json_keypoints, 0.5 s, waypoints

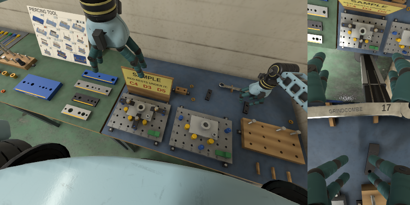R 539 -444 62, 0 0 -100, -20 -98 0, 34, tips 19 -25 131, 19 25 131, -19 25 131, -19 -25 131. L 363 145 396, 0 0 -100, 0 -100 0, 112, tips 19 66 131, 19 -66 131, -19 -66 131, -19 66 131. Base. Camera 119 10 654, 48 7 -87, 15 -99 0
{"right": {"points": [538.8, -443.4, 181.6, 544.6, -417.6, 61.5, 533.6, -470.2, 61.6], "thumb": [18.5, -25.4, 130.8], "index": [18.6, 24.5, 130.7], "middle": [-18.6, 25.0, 130.8], "ring": [-18.6, -25.4, 131.2]}, "left": {"points": [363.2, 145.2, 515.6, 363.0, 79.0, 395.7, 362.9, 210.7, 395.4], "thumb": [18.6, 66.1, 131.0], "index": [18.6, -66.1, 131.0], "middle": [-18.6, -66.1, 131.0], "ring": [-18.6, 66.1, 131.0]}, "base": [0.0, 0.0, 0.000]}

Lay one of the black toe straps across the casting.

{"right": {"points": [538.2, -446.5, 180.4, 544.1, -420.4, 60.4, 533.0, -473.2, 60.5], "thumb": [18.5, -26.2, 131.1], "index": [18.6, 24.8, 130.8], "middle": [-18.6, 25.3, 130.9], "ring": [-18.6, -24.9, 130.5]}, "left": {"points": [362.5, 141.1, 516.2, 362.4, 75.0, 396.3, 362.2, 206.7, 396.1]}, "base": [0.0, 0.4, 0.000]}
